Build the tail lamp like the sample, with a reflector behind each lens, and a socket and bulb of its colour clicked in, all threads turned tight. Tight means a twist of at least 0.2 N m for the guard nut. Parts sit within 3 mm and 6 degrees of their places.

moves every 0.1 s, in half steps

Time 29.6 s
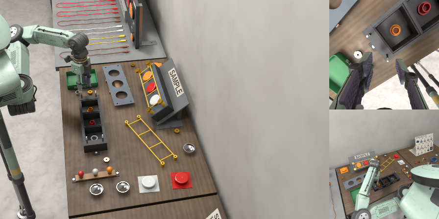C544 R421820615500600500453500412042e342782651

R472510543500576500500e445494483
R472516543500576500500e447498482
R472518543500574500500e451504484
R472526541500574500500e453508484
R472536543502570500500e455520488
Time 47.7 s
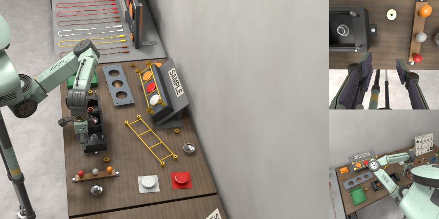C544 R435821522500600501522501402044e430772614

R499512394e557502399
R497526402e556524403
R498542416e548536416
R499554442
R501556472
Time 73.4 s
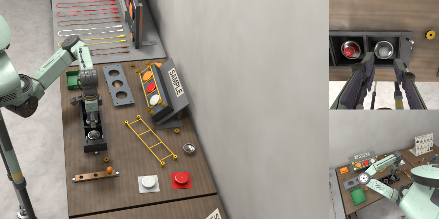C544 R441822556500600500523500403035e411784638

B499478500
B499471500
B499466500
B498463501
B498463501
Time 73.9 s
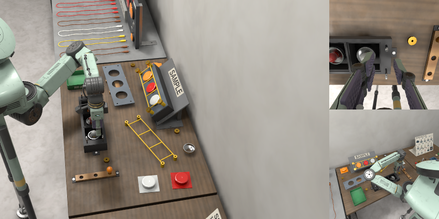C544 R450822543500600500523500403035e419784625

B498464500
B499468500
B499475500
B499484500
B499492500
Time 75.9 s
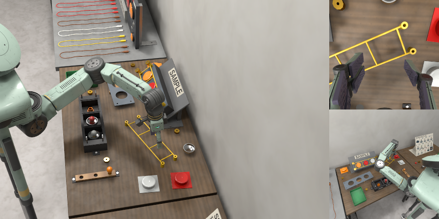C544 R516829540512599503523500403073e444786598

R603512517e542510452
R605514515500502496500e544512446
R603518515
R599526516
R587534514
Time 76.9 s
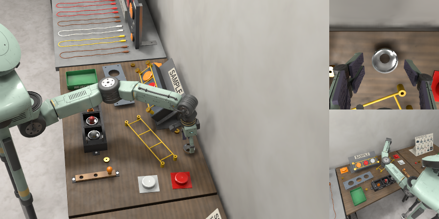C544 R550842546513599503522500403073e459795578

hold
R502500500
R502502500
R500514498
R498526498e498506506
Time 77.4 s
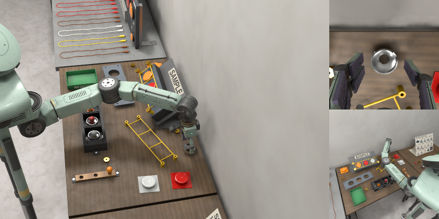C544 R550843546514599503522500403073e459795578

R498526500
R500516500
R500508500
hold
hold
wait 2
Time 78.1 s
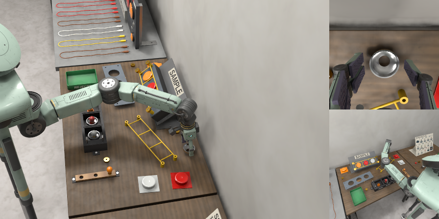C544 R550847546514599503522500403073e459796579

hold
hold
hold
R498500500500500500474
hold
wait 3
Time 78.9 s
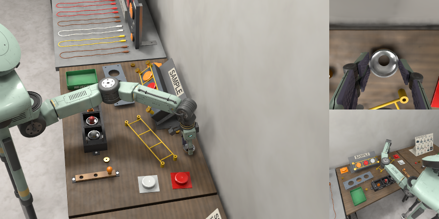C544 R550847546514599503522500403053e459796579

hold
hold
hold
R500484500
R500456500
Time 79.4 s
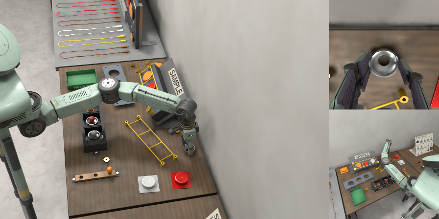C544 R550846546514599503522500403052e459796579

R496426502
R484406507e492448496
R465408516
R439422529
R420448540
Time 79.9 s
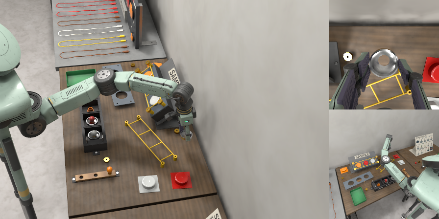C544 R543825549514599503522500402052e454785583

R408468546
R400482549e428486587
R398492547e424490582
R398496547e421496576
R400498547e421502570
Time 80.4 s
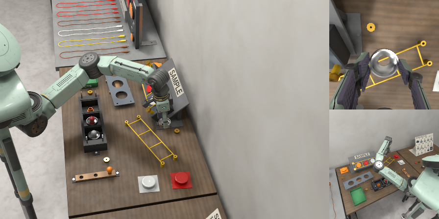C544 R518819561515599503522500403052e434782605

R402496546e419502562
R400496547e415506558
R398496549e412508552
R400496549e408510548
R398498549e406512542
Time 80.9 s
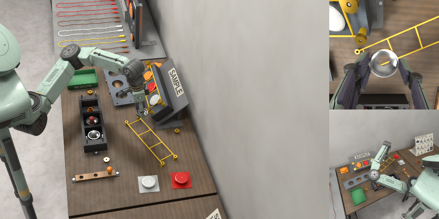C544 R492818573515599503522500403052e411783620

R398496547e400508537
R398496547e385488525
R398496549e381488517
R400496547e386504513
R400496549e382506505
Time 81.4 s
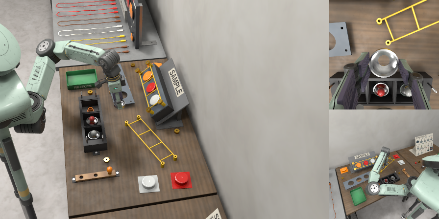C544 R465817585515599503522500403052e382783626

R400496549e376498494
R398498549e373502486
R400508547e371504476
R404524544e377518472
R418544538e399542477
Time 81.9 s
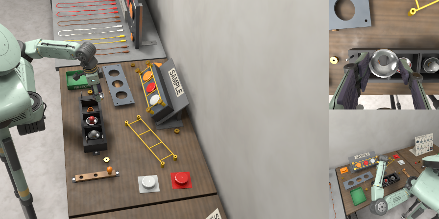C544 R439818597514599503522500403052e349785622

R439566529e425558483
R461576520
R482568509
R496546502
R500522500
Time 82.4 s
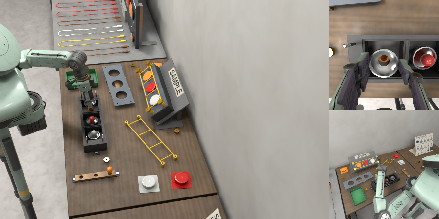C544 R430835601514599503522500403052e337798619

hold
hold
hold
R500506500
R498514500
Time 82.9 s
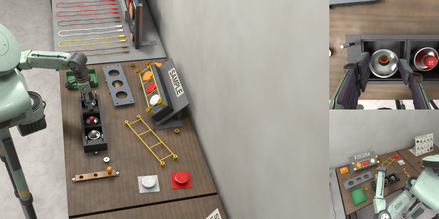C544 R430836601514599503522500403052e337799619

R498522500
R500524500
R500524500
R500522500
R500518500
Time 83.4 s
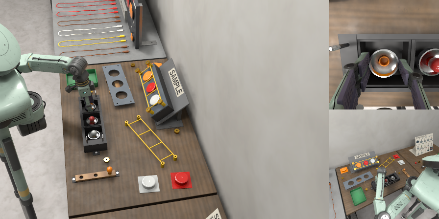C544 R430842601514599503522500403052e336802619

R500512500
hold
hold
hold
R500502500500498500510
R500502500500498500504
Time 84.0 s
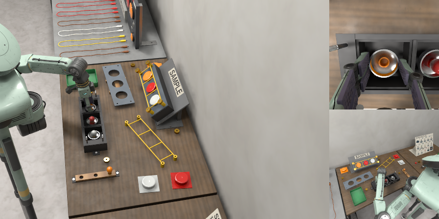C544 R430843601514599504523500403054e336803619

hold
hold
R500484500e498484498
R500454500498500502500
R504424490
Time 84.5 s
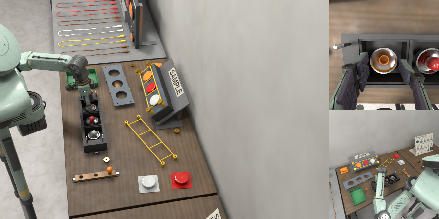C544 R430837601513599503523500403056e336800619

R511408469498500504500
R521420441498500504488e552428510
R530440415500502504500e566422509
R535466398500502504500e578426508
R539486390498500504500e590432506
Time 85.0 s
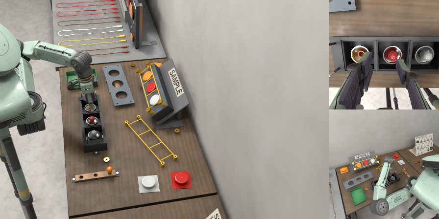C544 R437821582510599503523501403045e351782621

R541496388e598434500
R543500390498500504500e616452503
R541502388e643486510
R539502386496500504500e654502503
R535502388e654504487
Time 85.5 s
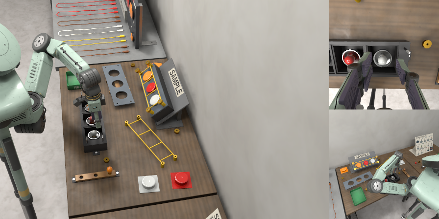C544 R447821554506600502523500403044e383772622

R537500388498500502500e655504473
R537500390498500502500e648504459
R539502392498500502500e644510445
R539504390498500502500e629500434
R539508392498502502500e619504425
